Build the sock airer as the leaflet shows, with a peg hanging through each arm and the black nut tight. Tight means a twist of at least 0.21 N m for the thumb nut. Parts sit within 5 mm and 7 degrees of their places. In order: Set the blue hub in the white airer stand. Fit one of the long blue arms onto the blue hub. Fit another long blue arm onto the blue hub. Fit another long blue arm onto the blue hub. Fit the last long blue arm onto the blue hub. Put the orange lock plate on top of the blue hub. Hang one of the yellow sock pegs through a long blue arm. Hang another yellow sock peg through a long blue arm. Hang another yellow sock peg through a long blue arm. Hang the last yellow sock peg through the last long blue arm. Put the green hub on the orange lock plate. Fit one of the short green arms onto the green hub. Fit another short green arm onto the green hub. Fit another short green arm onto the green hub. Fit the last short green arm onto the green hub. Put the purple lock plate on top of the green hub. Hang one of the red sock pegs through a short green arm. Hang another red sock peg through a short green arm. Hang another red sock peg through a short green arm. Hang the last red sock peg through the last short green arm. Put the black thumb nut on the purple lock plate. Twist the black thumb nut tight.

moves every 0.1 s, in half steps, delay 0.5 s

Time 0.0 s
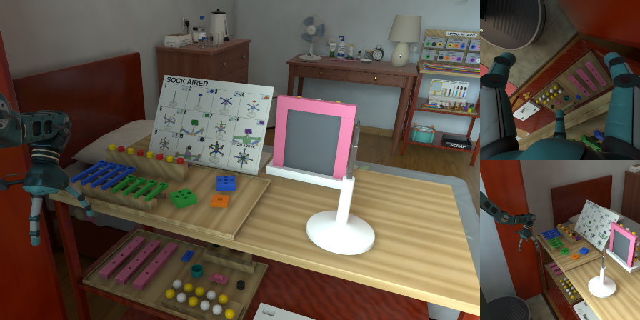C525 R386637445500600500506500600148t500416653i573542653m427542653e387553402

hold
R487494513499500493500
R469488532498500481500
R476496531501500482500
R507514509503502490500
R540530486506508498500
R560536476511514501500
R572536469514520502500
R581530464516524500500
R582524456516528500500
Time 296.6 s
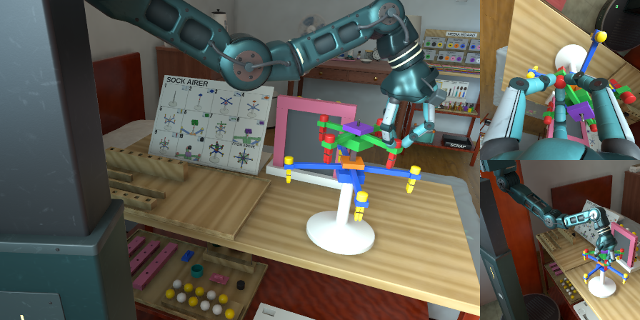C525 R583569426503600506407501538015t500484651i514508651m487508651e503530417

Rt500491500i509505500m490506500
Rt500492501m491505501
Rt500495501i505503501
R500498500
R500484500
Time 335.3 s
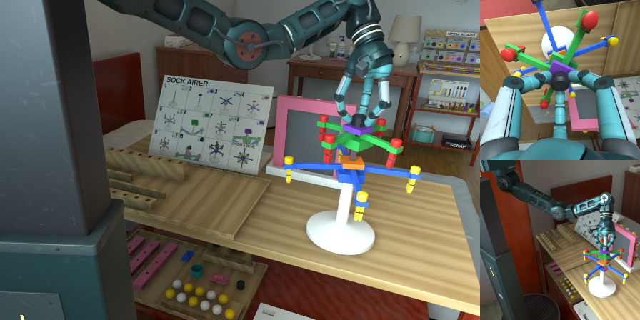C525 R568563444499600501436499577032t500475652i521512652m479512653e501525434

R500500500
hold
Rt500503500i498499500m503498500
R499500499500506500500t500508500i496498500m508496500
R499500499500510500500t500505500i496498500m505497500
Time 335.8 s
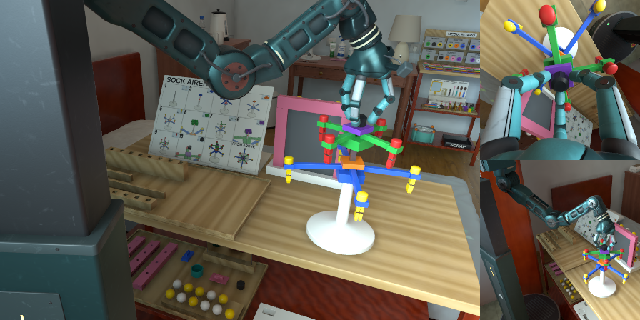C525 R568563444500600500400500503036t500474652i523513652m477513653e496537426

R500500500500520500500t500505500i496497500m505497500
R500500500500538500500t500501500i499500500m502499499
R499502501499570501500t500505498i495497498m507496497
R499502501500600503500t500509496i490494495m512493494
R500502500500616500500t500512495i488493494m514492493
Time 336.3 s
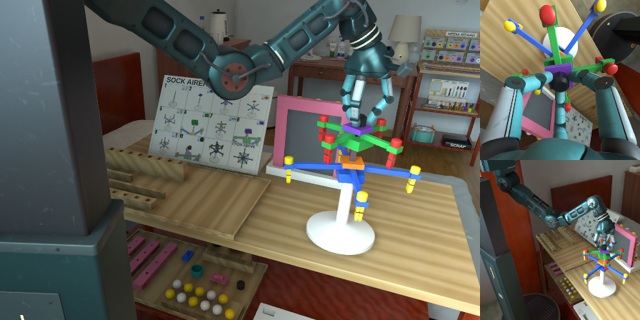C525 R568563444500600500400500504029t500478653i521512653m480511653e496537426

R500500500499616499500
R500500500497604500500
R500500500500592500500
R500500500500576500500t500510496i490494495m512493494
R499498499500544500500t500508497i493496497m509494496
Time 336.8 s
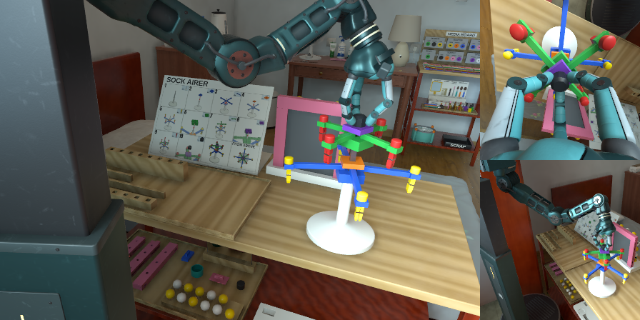C525 R568563444499600501420499560026t500479653i519511652m482511653e498532430

Rm509494496
Ri492495496
Ri493495497m509494496
Rt500505498i495497498m506496498
R497500500500496500500t500501499i499499499m502499499
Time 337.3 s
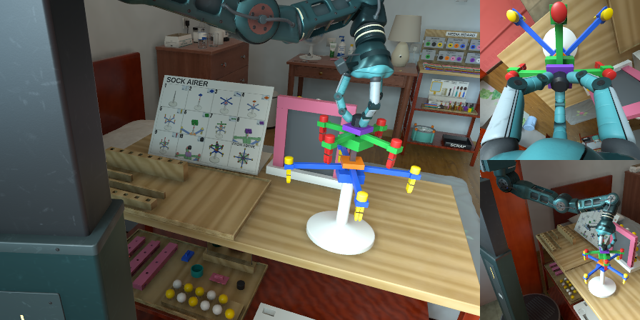C525 R569563444500600500491500600025t500479653i518511652m482510653e506513436

R499500501500488500500t500499500i501500500m499500500
R500500500500476500500t500499500i501501500m499501500
R500500500500456500500t500498500i502501500m498501500
R499500501500422500500t500498500i502501500m498501500
R499500501500396500500t500496500i504502500m497502500
R499500499500384500500i502501500
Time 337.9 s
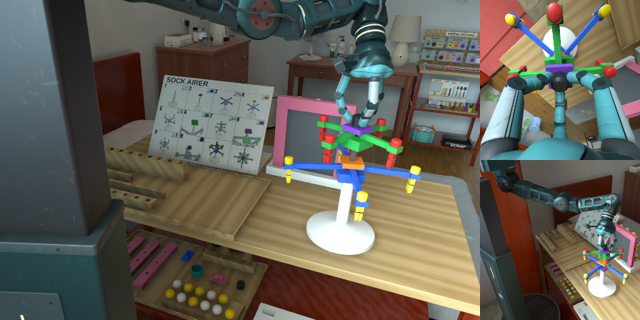C525 R568563444500600500493500600026t500479653i519511652m481511653e506511436

R499500496500382500500
R499500496500382500500
R500500497500396500500
R501498499501440499500m500500499
R500498500501480499500
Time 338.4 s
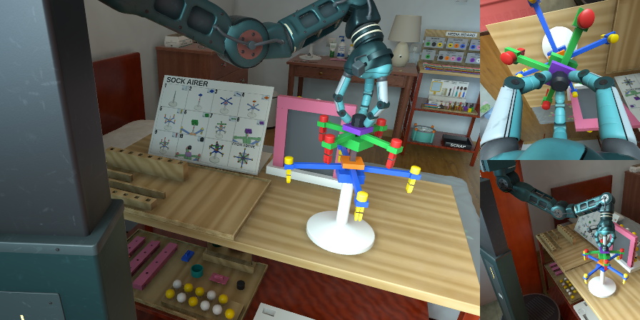C525 R568563445500600500441500581034t500475653i522513652m479512653e500526434

hold
R499502501
R499500501500502500500t500505499i496498500m503498500
R500500500500506500500t500506499i492495500m508495500
R500500500500512500500t500506500i496497500m508495500
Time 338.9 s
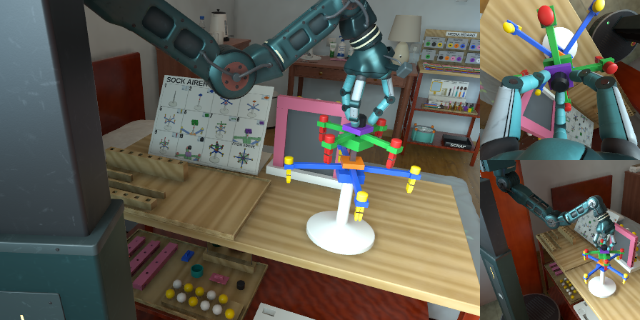C525 R568563444500600500400500502037t500473653i523513653m477513653e496537426

R500500500499524501500t500505500m501499500
R500500500499542501500t500502499i496497498m503498498
R499502499500576500500t500505497i491495496m508495496
R497502500500606500500t500506497i489494495m511494495
R500500500500616500500t500507497
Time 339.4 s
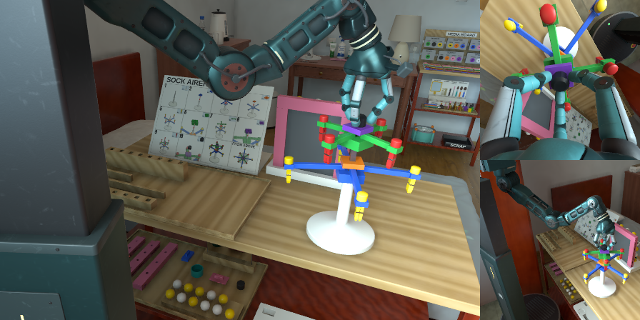C525 R568563444500600500400500502033t500475653i521512653m479512652e496537426

R500500500499614501500t500508497i489494495m511494495
R500500500499602501500t500509496i488493494m512493494
R499500501499590499500i487493494m513493494
R499498501499570499500
R497498500500536500500
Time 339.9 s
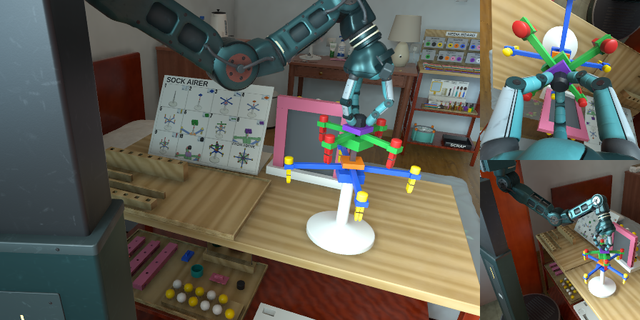C525 R568563444500600501411500545026t500478652i518511653m481511652e498532431

hold
hold
R497498500500496500500t500507497i490494495m510494495
R497498500500490500500t500503499i496498498m504498498
R499498501500478500500t500499500i501500500m499500500
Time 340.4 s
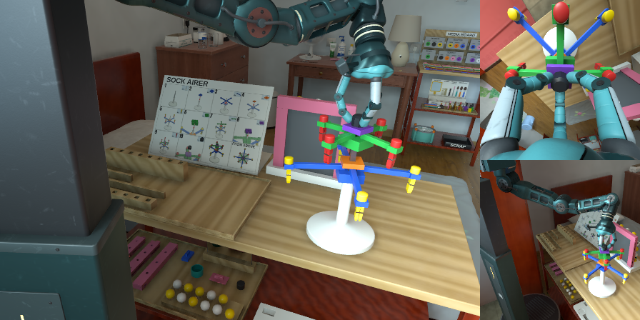C525 R569563444500600500489500599025t500479652i518511652m482510652e506512436

R499500501500462500500t500499500
R499500501500430500500t500498500i501501500m499501500
R500500500500400500500t500498500i502501500m498501500
R499500499500384500500t500497500i503502500m497502500
R499500499500380500500m498501500
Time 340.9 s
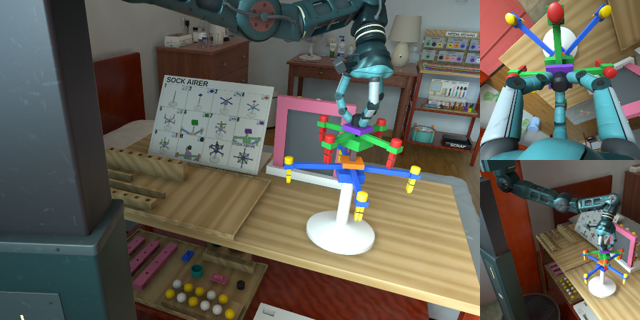C525 R568563444500600500491500600026t500479652i518511653m481511652e506512436

R500500497500382500500m498501500
R500500497501390499500
R500498497501430499500
hold
R500500500500496500500
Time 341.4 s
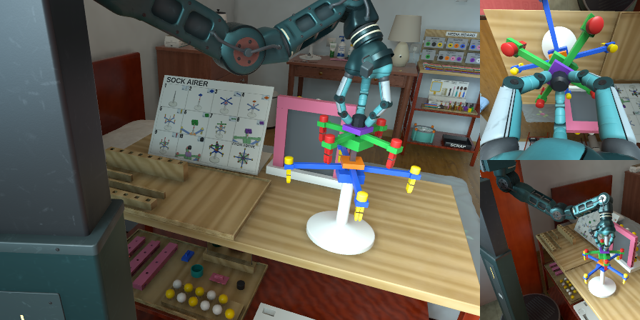C525 R568563444499600500428499569033t500475652i521512653m479512653e499529432

hold
hold
R499500499500504500500t500503500i497498500m503498500
R499500499500510500500t500508500i495497500m505497500
R500500500500522500500t500505500i495497500
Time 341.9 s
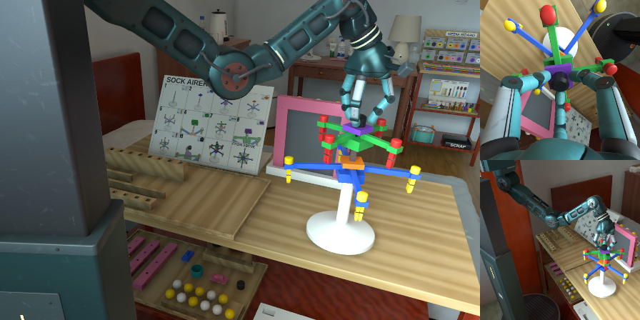C525 R568563444500600500400500502036t500473652i523513653m477513653e496537426

R500500500500538500500t500499500i495497500m505497500
R499502501500570500500t500503499i497498499m503498499
R497500503499600501500t500507497i493496496m507496496
R500500503499616501500t500511496i488493494m512493494
R503500503500616500500t500511496i487493493m513492493
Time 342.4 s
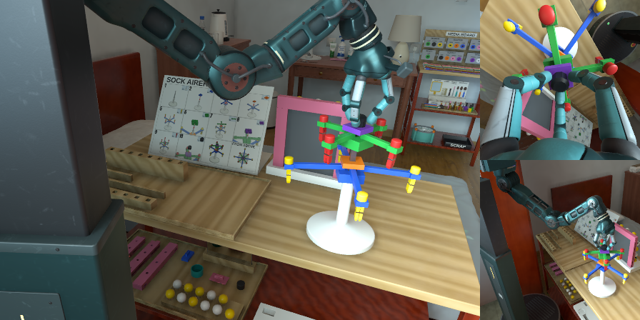C525 R568563444500600500400500504030t500477653i520512653m479512653e496537426

R501498501499604499500
R500498503497592500500
R501498501499576501500
R501498501500544500500
hold
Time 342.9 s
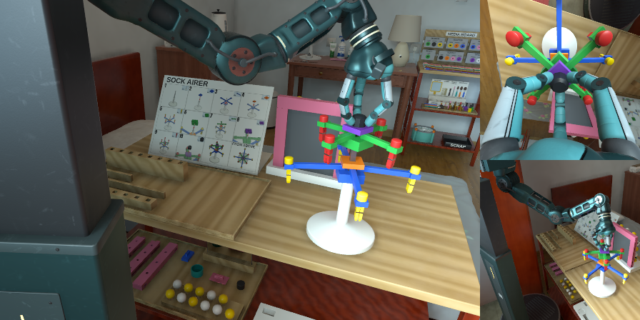C525 R568563444499600501427499568025t500479652i518510653m481511652e499530432

hold
R501498501501496501500t500509496i488494494m512494494
R501498501501490501500t500504499i495497498m505497498
R501498501500478500500t500499500i501500500m499500500
R501498501501462499500
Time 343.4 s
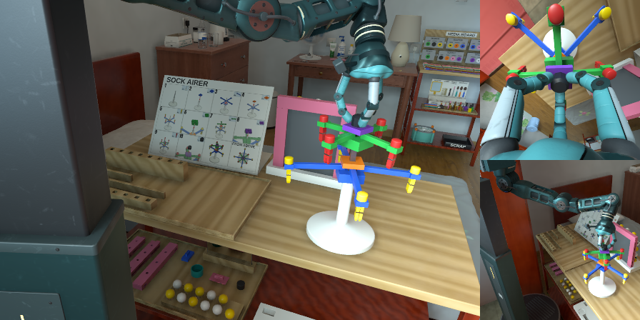C525 R568563444500600500491500600025t500479652i518510652m482511652e506511436

R501500501501430499500t500499500i501501500m499501500
R500502500500398500500t500499500i501501500m498501500
R497502500500384500500t500497499i503502499m496502500
R499500499500382500500
R500500497500382500500
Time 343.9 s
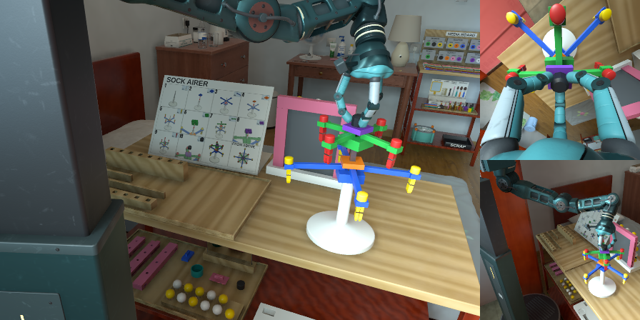C525 R568563444500600500486500599027t500478653i519511653m481511653e506513436

R500500497499390499500t500499500
R500500497500430497500
hold
hold
R499500501
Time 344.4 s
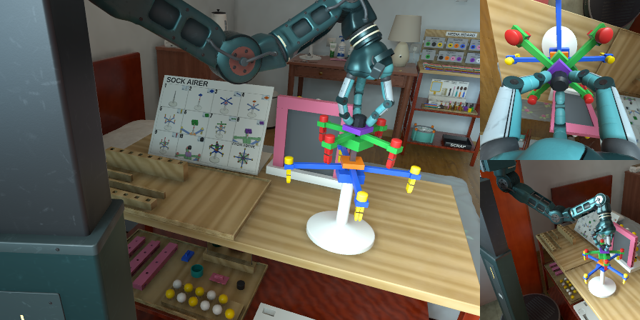C525 R568563445499600501421499561033t500475652i521512652m478513652e498532431

hold
hold
R499500499500504500500t500505500i496498500m505497500
R500500500500508500500t500510500i491495500m509495500
R500500500500520500500t500502499i497498499m504498498
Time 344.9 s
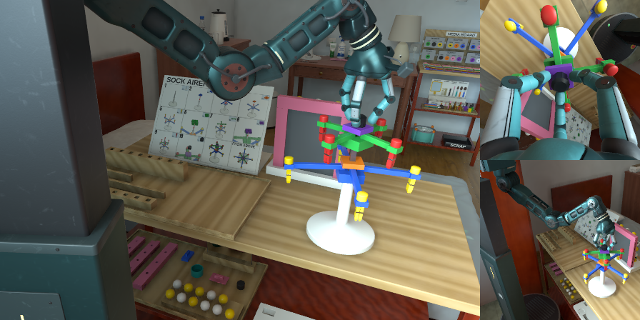C525 R569563444501600500400501501036t500473652i523513652m477513653e496537426

R500500500500538500500t500505498i493496497m508496496
R499500501499570501500t500508496i488493494m512493494
R499498501499600501500i489494495
R501498501500616500500m511494495
R501498501500616500500
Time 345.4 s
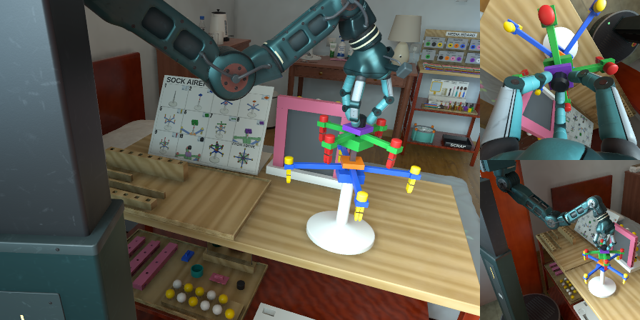C525 R568563444500600500400500505028t500478652i520511652m480511653e496537426

R500498500500604500500
R500498500499592499500
R500498500500576500500
R500498500500542500500
R500498500500514500500
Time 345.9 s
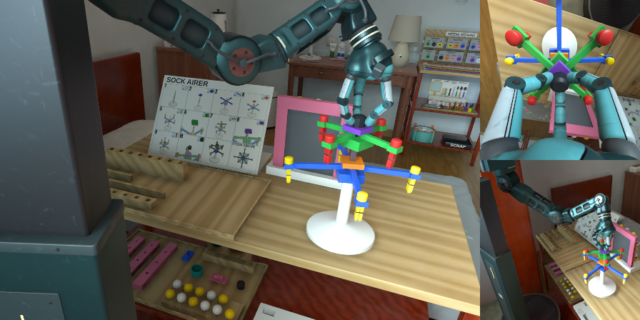C525 R568563444500600500427499569025t500478652i518510652m482511652e499530432

hold
hold
hold
hold
hold
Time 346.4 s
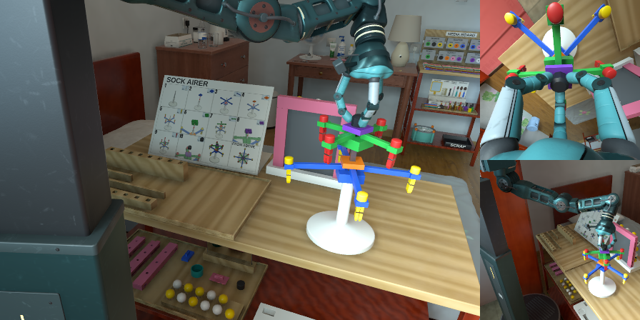C525 R568564444500600500493500600025t500479652i518510652m482511652e506512436

R500496500i491494495m510493495
Ri491494495m509493495
Ri491494495m509493495
Ri491494495m509493495
Ri492494496m508493496
R500498500500498500500t500503498i496497498m504497498
R500498500500494500500t500499500i501500500m499500500
R500498500500482500500t500499500
R500498500500470500500t500499500i501501500m499501500
R500498500500442500500t500498500i501501500m498501500
R500500500500410500500t500498500
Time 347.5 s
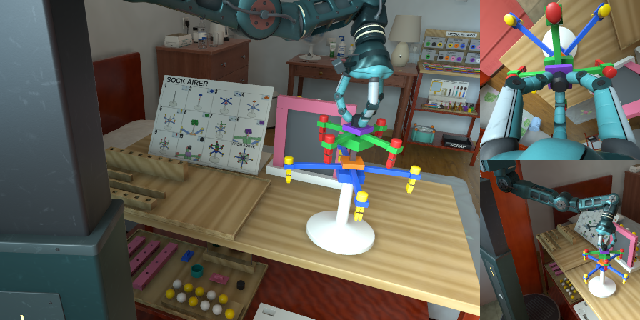C525 R568563444500600500493500600026t500478652i518510652m482511652e507511436

R499502499500392500500i501500499
R499502499500384500500
R499500499500382500500i501501500m498501500
R499498499500382500500
R500498497499412499500
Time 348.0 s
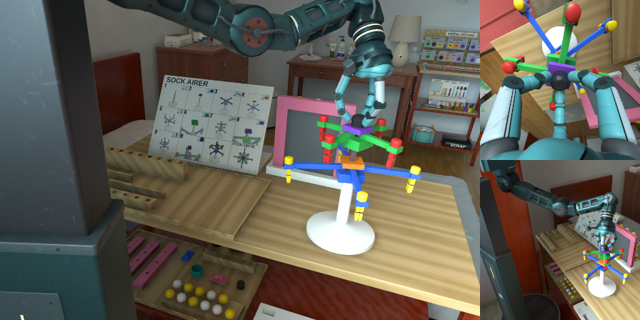C525 R569563444500600500460500592032t500475652i521512652m480512652e504519435

R500500497500460497500t500499500
Ri501501500
R500502500501500501500
R500500500
hold
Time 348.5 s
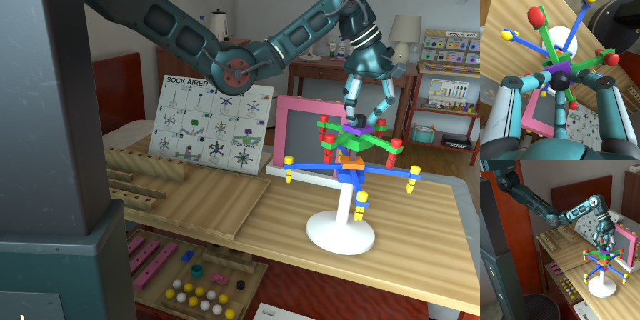C525 R568563444500600500401500511034t500474652i522513652m478513652e496535428

R499500499500502500500t500505500i496497500m505497500
R499500499500506500500t500510500i491495500m509495500
R499500501500516500500t500502499i497498499m504498499
R499500501500528500500t500503498i494497497m507496496
R500500500499556501500m507496495
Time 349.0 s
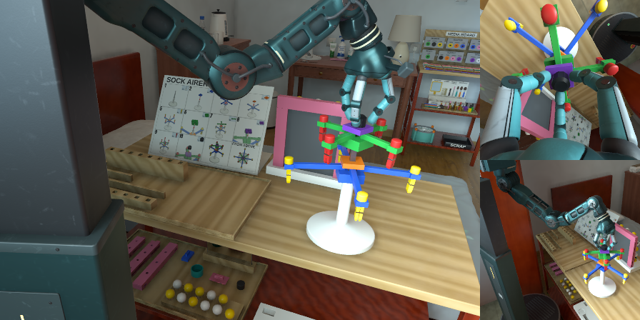C525 R569563444500600500400500501036t500474652i523513652m477513652e496537426

R500500500499590501500t500504498m506497497
R500498500500612500500
R500498500500618500500t500504498i495497497m506496497
R500498500499610499500t500506498i493496497m507495497
R500498500499594499500i492495496m508495496
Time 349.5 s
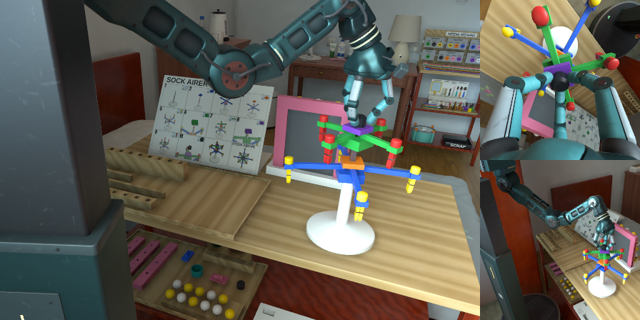C525 R568563444500600500401500513027t500478652i519511652m481511652e496537427

R500498500500584500500t500507497i492495496m509494495
R500498500500558500500t500504498i495496497m506496497
R499498501500524500500i496497498m505497498
Rt500503499i496497498
R499498501500500500500i496496498m504497498
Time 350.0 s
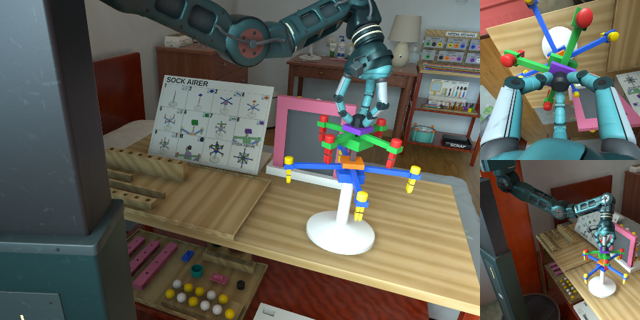C525 R568563444500600500461500592026t500478651i519511651m482511651e502523434

Ri496496498m505496498
hold
hold
Rt500504498i496496498m504496497
Ri496496498m504496497
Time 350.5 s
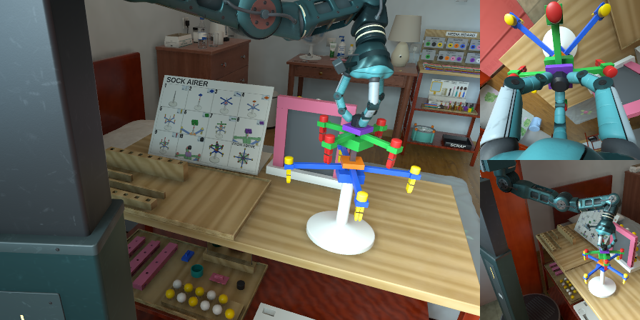C525 R569563444500600500494500600027t500478651i519511651m482511651e507511436

Ri496496498m504496498
Ri496496498m504496498
Ri496496498m504496498
Ri496496498m504496498
Ri496496498m504496498
Rt500503499i498497499m503497499
R497498500500496500500t500501500i499499500m501499500
R499498501500488500500t500499500i501500500m499500500
R499498501500476500500t500499500i501501500m499501500
R499498501500458500500
R499500501500424500500
R499502501500396500500
R499502499500384500500
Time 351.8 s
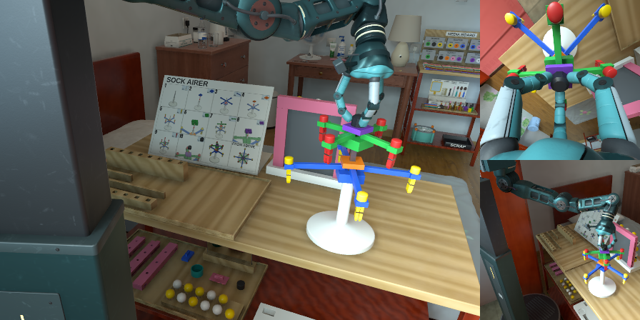C525 R568563444500600500491500600028t500477651i519511651m481511652e506511436

R499500499500380500500t500501499
R499500499500380500500
R500498497500396497500
R501498499500440497500
R500500500
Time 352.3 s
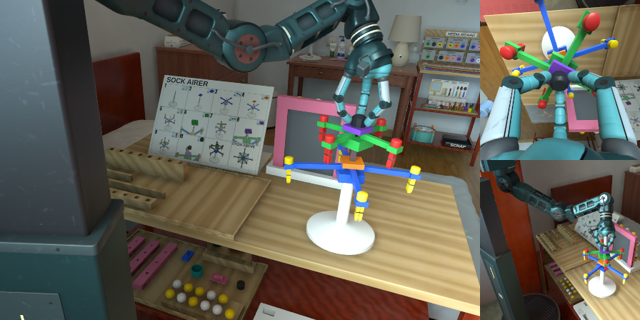C525 R568563445500600500433499574031t500475652i520512651m480512652e501526434

Rt500500501i501500500m498501500
hold
hold
hold
R500500497t500499500
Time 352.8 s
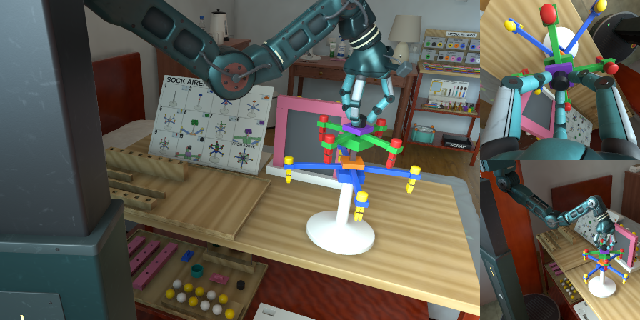C525 R568563444501600500400501501031t500476651i521512651m480512652e496537426

Ri501501500
Rt500498501i501501501m499501501
hold
hold
R499500499500502500500t500502500m501499500
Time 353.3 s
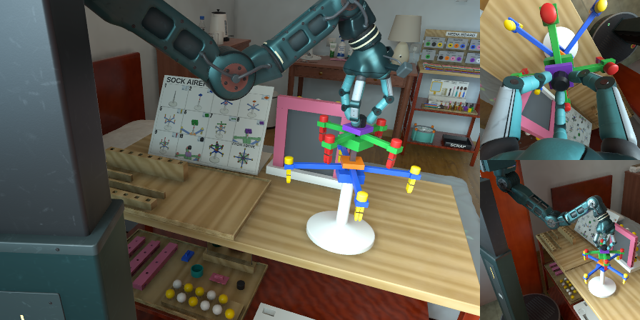C525 R568563444500600500400500502033t500476652i521512652m478513652e496537426

R499500499500508500500t500506500i495497500m505497500
R500500500500522500500i496497500
R500500500500538500500t500506500i495497500m505497500
R499502501500570503500t500500499i495497500m505497500
R499502501500600503500t500505498i495497498m505497498
R499502501500614500500t500509496i491495495m509495495
R499500501499616499500t500513495i488493493m513492493
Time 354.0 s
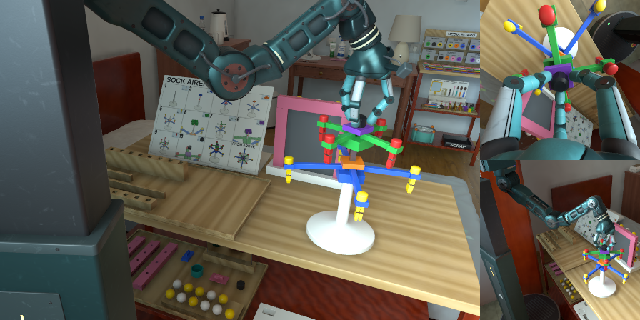C525 R568563444500600500400500504033t500476653i522513653m478512653e496537426

R499500501497606500500t500512495
R499500501499592501500
R499498501500576500500
R499498501500544500500
hold
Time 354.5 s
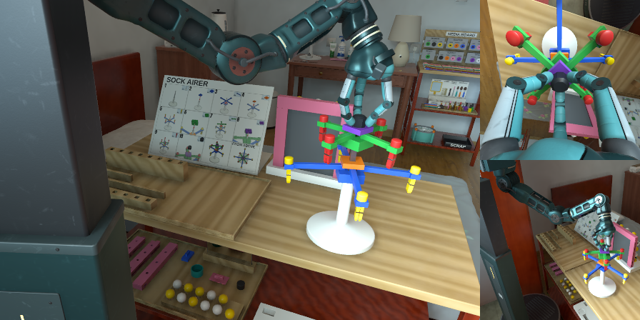C525 R568563444500600501427499568026t500478653i518511653m482511653e499530432

hold
hold
R499498501500496500500t500509496i490494495m511493494
R499498501500490500500t500504499i496497498m505497498
R499498501500478500500t500499500i501500500m499500500
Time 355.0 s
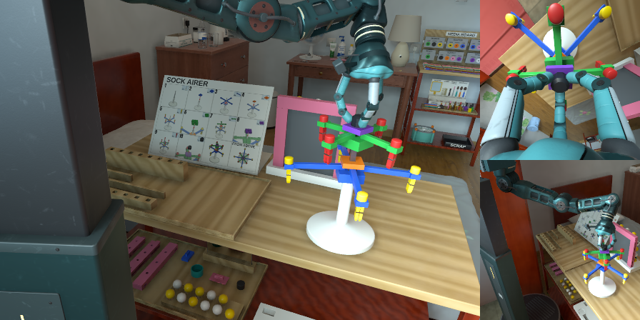C525 R568563444500600500492500600025t500479653i518510652m482511653e506511436

R499500501500462500500t500499500
R499500501500430500500t500499500i501501500m499501500
R499500501500400500500t500498500i502501500m498501500
R499500499500384500500t500496500i504502500m496502500
R500500497500382500500t500496499i503502500
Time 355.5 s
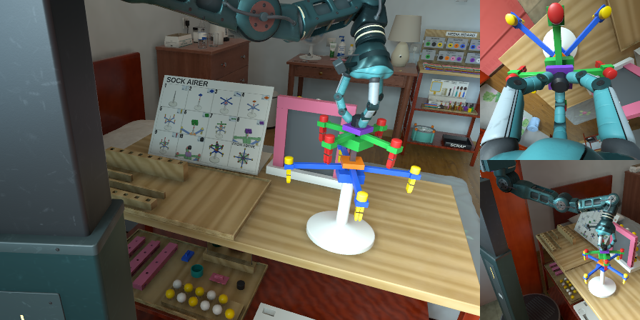C525 R568564444500600500492500600025t500479653i518510652m482511653e506512436

R500500497500382500500t500498499m498501500
R500500497501390499500
R501500499501430499500t500501500
Rm500500499
R500500500500496500500
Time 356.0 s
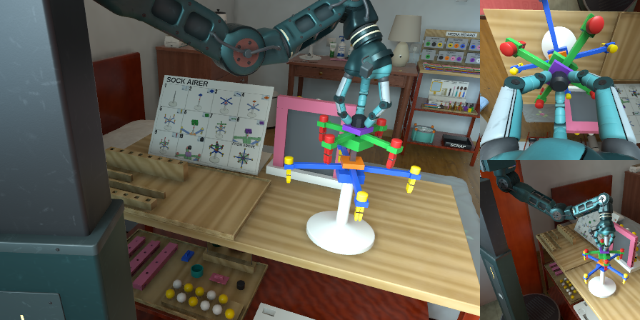C525 R568563444500600500436500577031t500475653i520512652m479512653e499529432

hold
hold
R499500499500506500500t500503500i497499500m502499500
R499500499500510500500t500508500i493496500m507496500
R499500501500520500500t500501500i498499500m501499500
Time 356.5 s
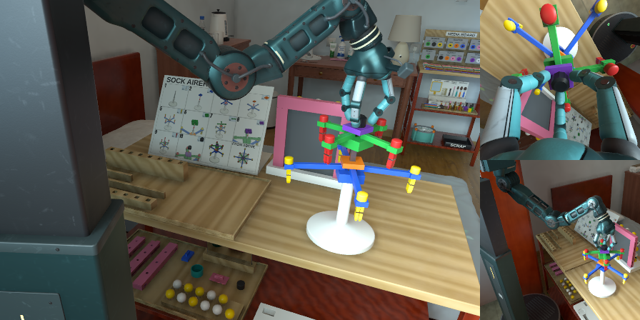C525 R569563444500600500400500501037t500473652i523513653m477513653e496537426

R499500501500538500500t500505498i493496497m506496497
R499500501500570500500t500506497i491495495m508495496
R499500501499600501500t500504499i495497498m505497499
R501498501499616501500t500504498i495497498m505497498
R501498501500616500500t500505498i494496497m506496497
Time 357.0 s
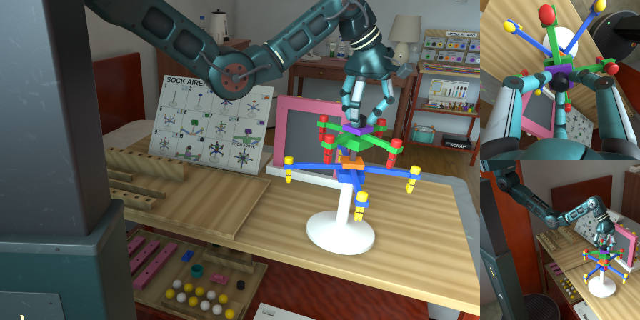C525 R568563444500600500400500505031t500477652i521512653m479512652e496537426

R500498500499606499500t500507498i492495497m507496497
R500498500499592499500t500508497i491495496m508495496
R500498500500576500500t500506498i493496497m506496497
R500498500500544500500
hold
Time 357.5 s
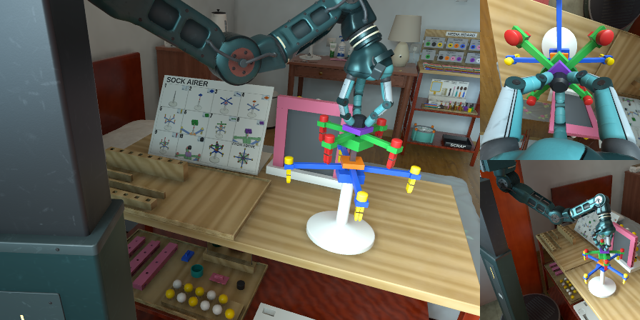C525 R568564444499600500427499568027t500478652i519511652m481511652e499530432

hold
hold
hold
hold
hold
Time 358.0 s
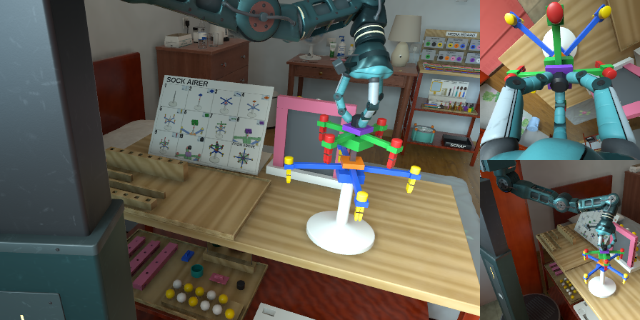C525 R568564444500600500493500600026t500478652i518510652m481511651e506511436

R500498500
hold
hold
hold
R500498500500496500500t500504498i496497498m504497498
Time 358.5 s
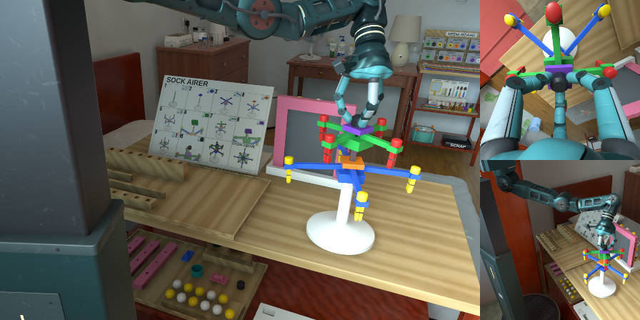C525 R568564444500600500493500600026t500478652i518510652m481511651e507511436

R500498500500490500500t500501500i499499500m501499500
R500498500500480500500t500499500i501500500m499500500
R500498500500464500500t500499500i501501500m499501500
R500500500500432500500t500498500i501501500m498501500
R500500500500404500500t500498500i502501500m497501500
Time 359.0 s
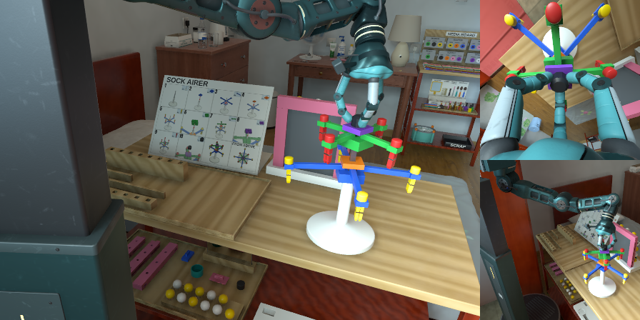C525 R568564444500600500493500600026t500478652i518511652m481511651e507511436

R499500499500388500500m499501500
R499500499500384500500t500499500
R499500499500382500500t500499500i501501500m499501500
R500500497500388500500
R500500497501426499500t500499500
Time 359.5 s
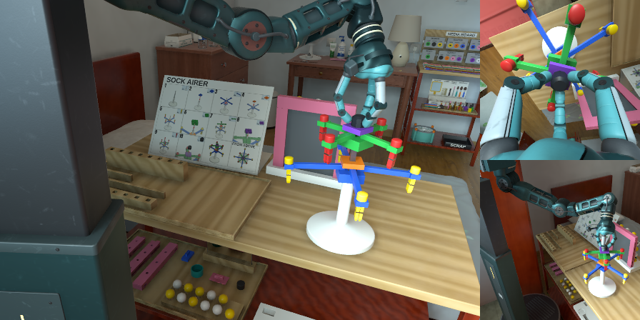C525 R569563444500600500455500589031t500475653i521512653m480512652e503520435

R501500499501470499500m499501501
R500500500
Ri501500500
hold
hold
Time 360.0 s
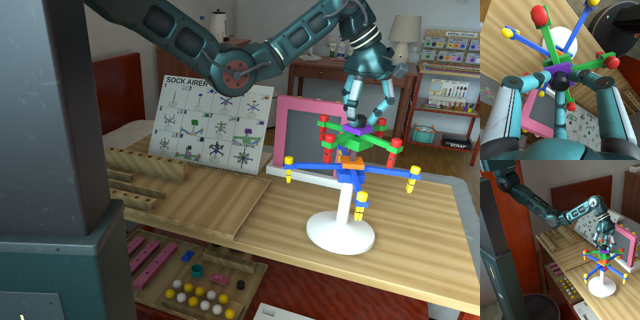C525 R568563444500600500400500507035t500474653i522513653m478513652e496536427

R499500499
R497502500
hold
hold
hold
R500498500500504500500t500505500i495497500m505497500
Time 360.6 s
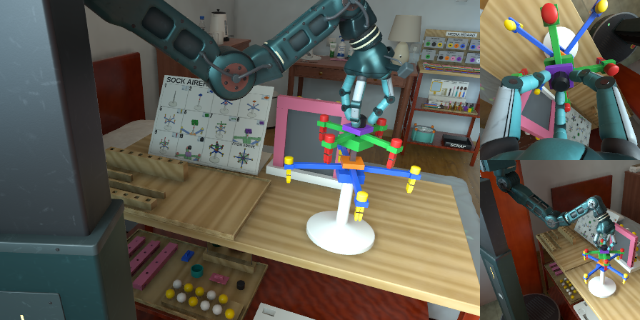C525 R569563444500600500400500501037t500473653i523513653m477513653e496537426

R500498500500510500500t500510500i491495500
R500500500500522500500t500505500i495497500m505497500
R500500500500538500500t500501500i499500500m505497500
R500502500499570501500t500504498i494497497m506497497
R499502501499600501500t500509496i489494495m509495495
